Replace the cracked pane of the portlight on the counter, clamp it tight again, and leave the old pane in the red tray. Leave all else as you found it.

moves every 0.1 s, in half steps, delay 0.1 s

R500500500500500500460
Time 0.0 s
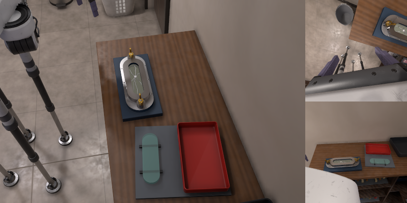C553 R437694515510599499565493424110e361678554

R513504493504510496460e498486498
R533512483511528489460e504472496
R559522468521552484500e509446493
R582534454530572479500e534444495
R593542447533582483460e571464503
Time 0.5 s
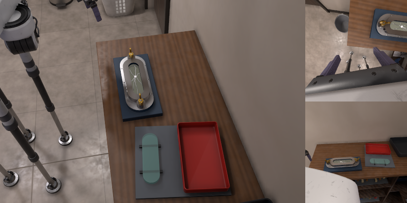C553 R445697511519598505543497410093e362673554

R595548443531586493460
R593552441525586508462
R589558439518584518500
R583562440507582529500
R577566441500580538500
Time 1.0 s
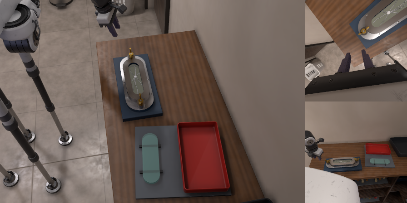C553 R469710496522597509470516406033e389668554

R564558450495570537500
R547544461492552527500
R526524477493530515500
hold
R502502498500504500500
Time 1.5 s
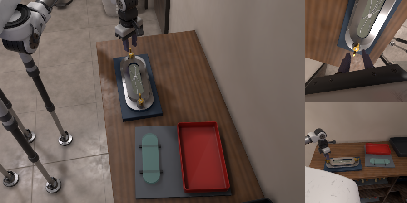C553 R481721487500600500429500430033e416674549

hold
R500500500500500500500
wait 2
R498520502500498500500
R498542502500496500500
R498552502
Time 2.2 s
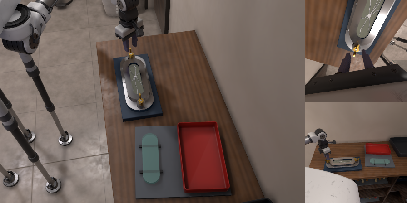C553 R481722487500600500429500430033e416675549

R500546500500492500500
R500528500500458500500
R500510500500420500500e496498502
R500500502500398498500
R498500500500394500500
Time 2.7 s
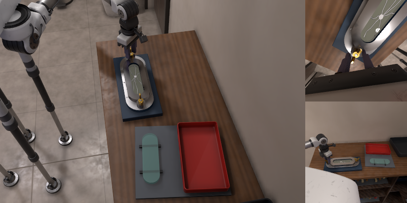C553 R481732487500600500452500412034e416678549

R498500500500392500497
R500500500500400500529
R500500500500434500500
hold
hold
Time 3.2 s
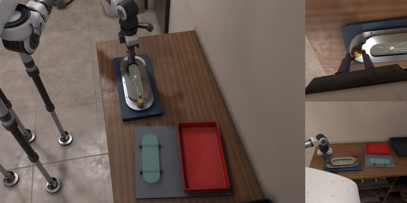C553 R481732487500600500533500406034e415673549

R500498500500500500500
hold
R500500500
hold
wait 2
R495490513
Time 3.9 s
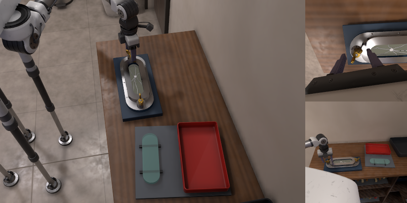C553 R481732487500600500535500406062e415673549

R494484525
R509486535500502500500
R528494540500506500500
R523498550500508500500
R501500554500508500500
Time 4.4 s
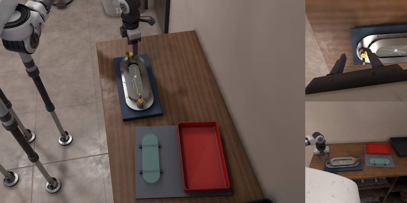C553 R483729494500600500532500405063e412673550

R470500543502508498500
R450500521502508500500
R445498491500508500500
R453498468500508500500
R477500450500508500500e518502494
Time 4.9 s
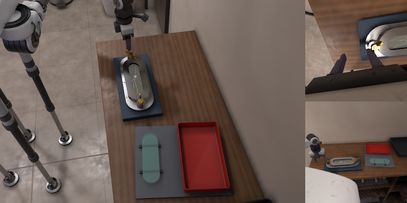C553 R475729500500600500526500403062e403673553

R507500443500508502500
R538500456500510502500
R556500479500510500500
R561500508500508498500
R553500531500508500500
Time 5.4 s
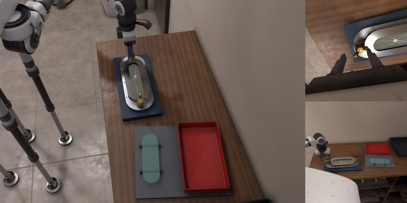C553 R480729490500600500518500402062e412673550

R527500550500508500500
R497500557500508500500
R468498547500506498500
R450498527500508500500
R443500495500508500500
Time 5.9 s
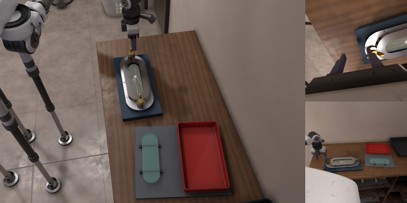C553 R482729501500600499511499401063e409675552

R451500470500508500500
R477500450500508500500
R507500443500508502500
R536500452500510502500
R554500473500510500500
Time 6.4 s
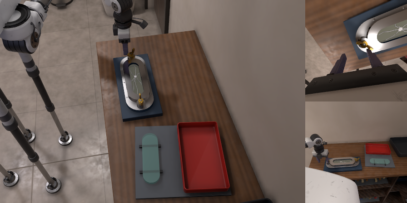C553 R476729492500600500504500400062e407674552

R561498504500508498500
R555500529500506500500
R529500550500508500500
R499500556500508500500e469514515
R470498549500508498500
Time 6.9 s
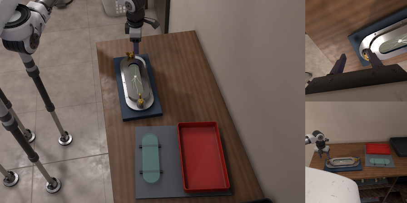C553 R487729496500600500496500400063e415674549

R450500529500508500500
R443500497500508500500
R449500473500508500500
R475498450500508500500
R505498443500508502500
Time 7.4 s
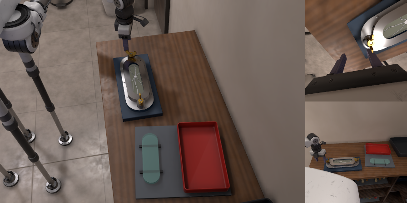C553 R476728498501600500490500401062e404676553

R536500450500510502500
R554500471500510500500
R560500498500508500500
R557500525500506500500
R531500547500508500500
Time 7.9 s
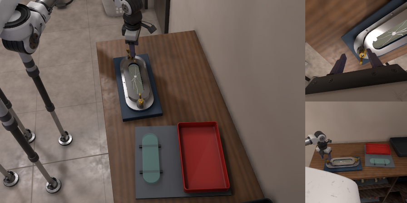C553 R486728491499600500482500402063e416674549

R501500556500508498500
R470500549500508498500
R452500529500508500500
R446498499500508500500
R453498474500508500500
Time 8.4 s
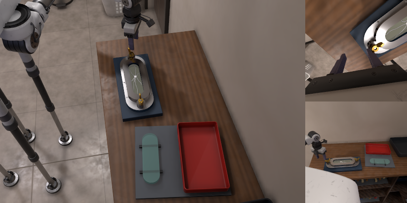C553 R482728501500600500476500403062e409676552

R478498454500508500500
R501500446500508500500
R501504448e535504489
R496508456
R505512471
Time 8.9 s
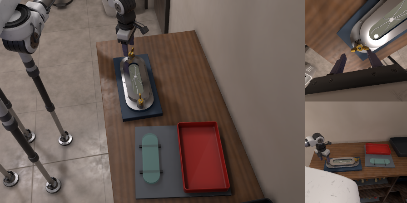C553 R478729490500600500470500405062e411675551

R518516482
R519512492
hold
hold
hold
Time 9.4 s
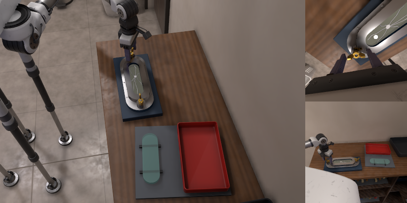C553 R481731487500600500470500405062e416677549

R500500500500500500460
R500500500500500500460
R500500500500500500460
hold
R500500500500500500460
R500500500500500500490
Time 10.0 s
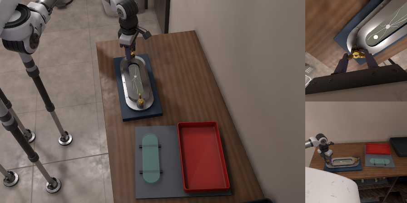C553 R481731487500600500470500405047e416677549

R500500500500484500490
R500500500500454500490
R500498500500430500500
R500498500500420500500
R500498500500420500500
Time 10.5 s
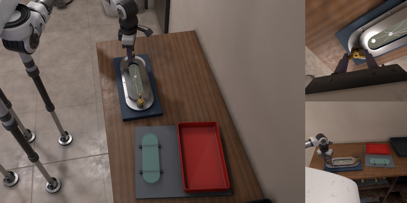C553 R481731487500600500497500400047e415675549

R500496500500420500500
R500496502500436500500
R500496500500466500500
R500496500
hold
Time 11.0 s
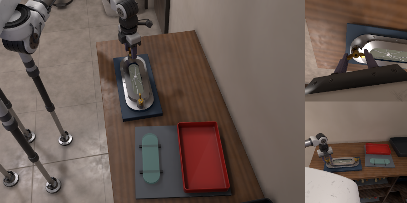C553 R481730487500600500552500415047e415670549

hold
hold
R500478502
R499460506500502500500
R494458527500512500500
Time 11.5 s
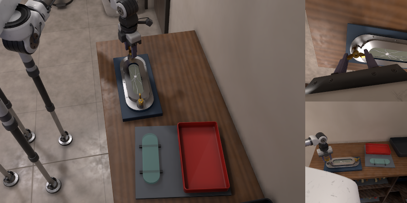C553 R481729487500600500552500415047e415669548

R491474553500522500500
R486490584500536502500e442524526
R481506602500544502500
R482526590500540500500
R488546563500528500500
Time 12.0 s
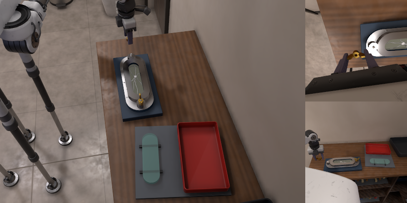C553 R478724505500600500527500404047e403672553

R493568533500516500500
R497582512
R498580502
R500570500
R500548500
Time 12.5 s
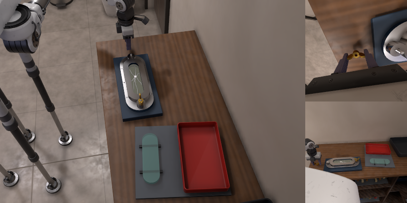C553 R476742511500600499518499402047e397682555

R500530498500500500517
hold
R500504500
hold
hold
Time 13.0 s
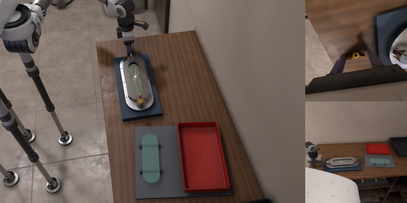C553 R476747511500600500518500402064e398685556

hold
R500474500
R500446500
R500414498
R501398494502502498469e501452494
R508406473501510492500e507462493
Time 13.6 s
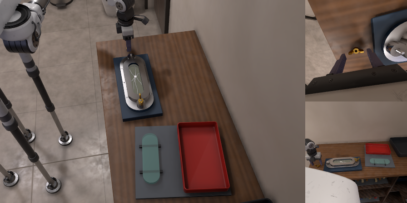C553 R476737511500600499518499402064e397680555

R513430447501518486500
R522458416502526478500
R528478391503534472500
R531486377505538467500
R530488375507538469500
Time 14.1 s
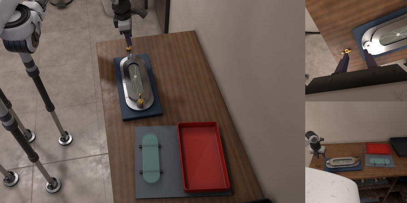C553 R480721495515599500500500400038e403673553

R528490375510538475500
R526494375511538485500
R522500375512538499500
R520504376511538509500
R517508378510538521500e618494411
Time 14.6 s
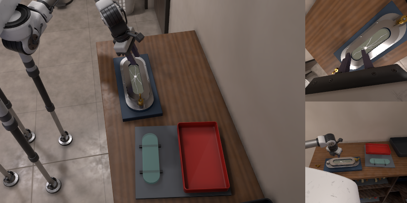C553 R487719463531595500468511406033e426668542

R515512378509538527500
R513514378505538532500
R513512382503536532500
R509508407502530526500
R506506433502522518500
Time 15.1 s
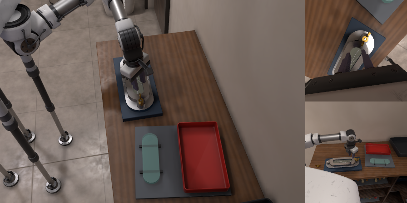C553 R491722432508600500436505423033e454668516

R503504468
R501500488
R500500500498500500500
hold
hold
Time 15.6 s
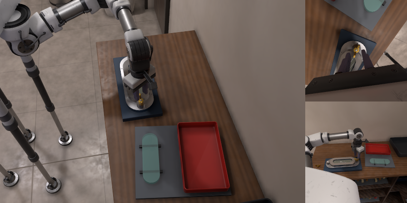C553 R492723423500600500429500430033e459669507

hold
R498516500
R498534502502498500500
R498544502
R500540500500492500500
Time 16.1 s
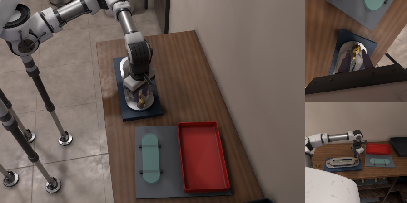C553 R492727424500600500429500429033e460671508

R500526500500458498500
R500510500500420498500
R500500500500398498500
R500498500500394500500
R500500500500392500500
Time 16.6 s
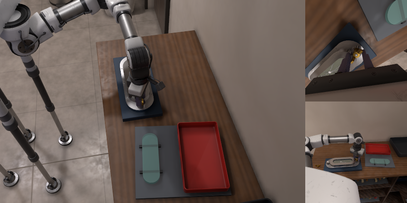C553 R492732423500600500478501403033e460671508

R500500500498400500529e496486500
R500500502500434498500
hold
R500500500500496500500
hold
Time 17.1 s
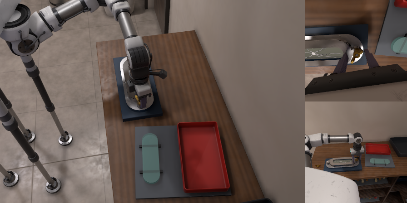C553 R492732424500600500534500406057e459667507

hold
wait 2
R493490513
R490482523
R509484533500502500500
R529494535500506500500
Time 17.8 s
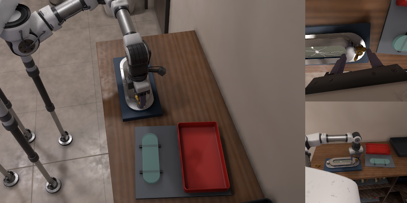C553 R490729426500600500534500406062e457666509

R527498548500508500500
R505500556500508500500
R474498547502508500500
R450500527502508500500
R443500495500508500500
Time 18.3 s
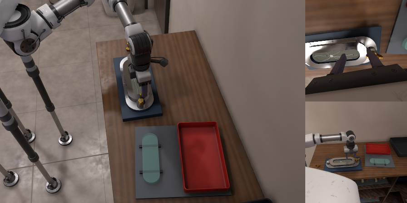C553 R491729437500600500527500404062e452667517

R451500470500508500500
R475498450500508500500
R505500441500510502500
R534500455500508502500e534514455
R554500475500508500500
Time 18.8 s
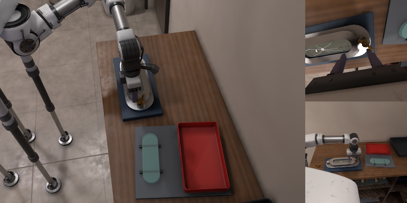C553 R485729428500600500520500402062e454665514

R561500504500508500500
R555500529500508500500
R531500549500508500500
R501500558500508498500
R470498549500508498500
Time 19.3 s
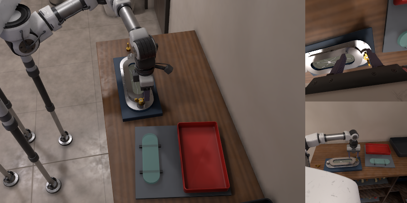C553 R496729433500600500513500401063e456668512

R450498529500508500500
R443500497500508500500
R449500471500508500500
R473500450500508502500
R505500441500508502500
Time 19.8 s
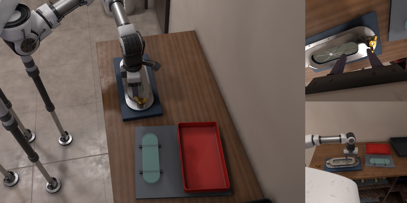C553 R485729434501600500506500400062e451667519

R534500453500508500500
R554500473500510500500
R562500502500508500500
R557500527500508500500
R533500547500508500500
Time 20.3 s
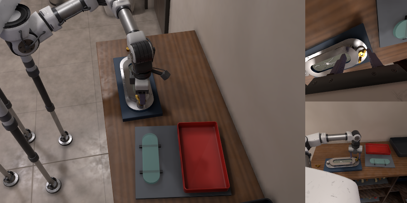C553 R495729428500600501499501400062e458668509

R501498558500508500500
R472498549500506498500
R453500531500508498500
R444500499500508500500e488502517
R447500475500508502500
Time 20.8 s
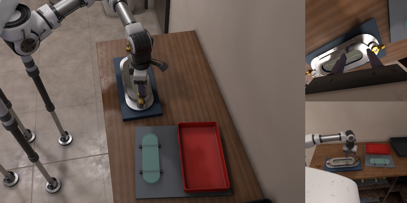C553 R493728438501600500493500400062e452668518

R473500450500510502500
R503500442500510500500
R534500451500508500500
R552498471500508500500
R560498500500508500500
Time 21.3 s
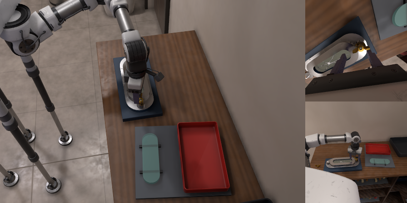C553 R491728427500600501485501401062e457668512

R557500525500508500500
R533500547500508500500
R503500556500508498500
R472500549500506498500
R453500531500508500500
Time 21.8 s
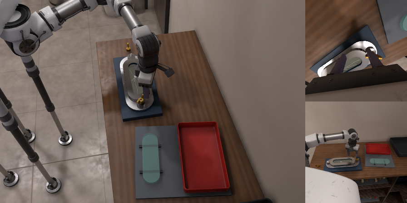C553 R499728435500600500477500403062e456670513

R446498499500508500500
R451500474500508500500
R476500454500508500500
R499500446500508502500
R501502446500506502500
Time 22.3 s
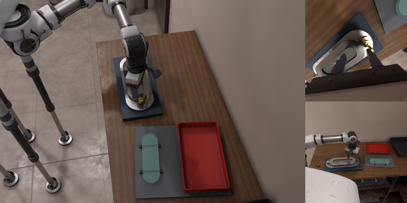C553 R489728433501600500472500404061e454669517

R496506456
R505512471
R520516482
R519514492
R508506497
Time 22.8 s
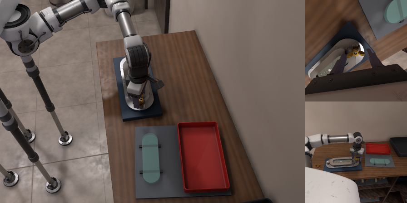C553 R491731423500600500470500405062e459670508

hold
hold
R500500500500508500500
R500500500500512500460
R500500500500510500460
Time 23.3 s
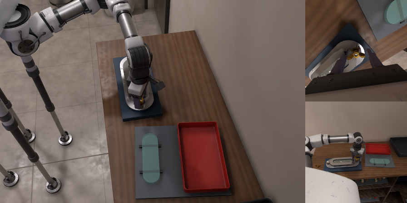C553 R492731423500600500466500406062e459670508

R500500500500504500460
hold
hold
R500500500500500500460
R500500500500494500490
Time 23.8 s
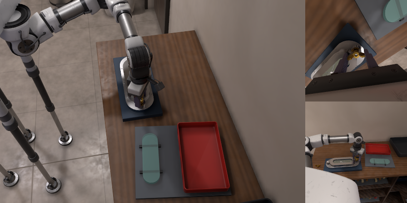C553 R492731423500600500464500407047e460670508

R500500500500468500490
R500498500500438500490
R500498500500422500500e498490498
R500498500500420498500
R500496500500420498500
